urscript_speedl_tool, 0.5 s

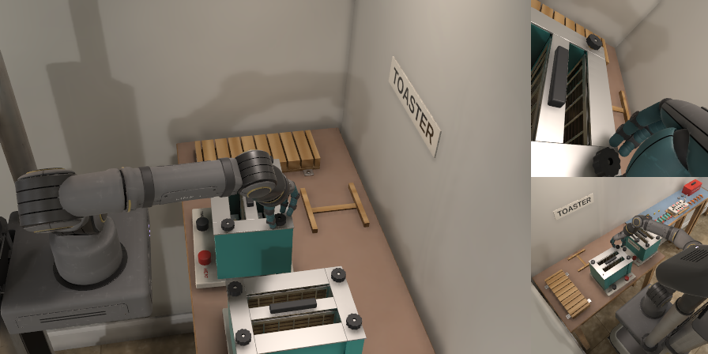R 29 835 852, 0 100 0, 53 1 85, 33, tips 13 16 105, 18 62 105, 3 62 105. Base. Camera 1009, 0 65 76, 100 0 0

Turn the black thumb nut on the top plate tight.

speedl(in_tool([-0.002, 0.000, 0.006, -0.01, 0.01, -1.37]), a=5)
rq_move(150)
set_thumb([0.000, 0.000, 0.000])
set_index([0.000, 0.000, 0.000])
set_middle([0.000, 0.000, 0.000])
set_base([0.000, 0.000, 0.000])
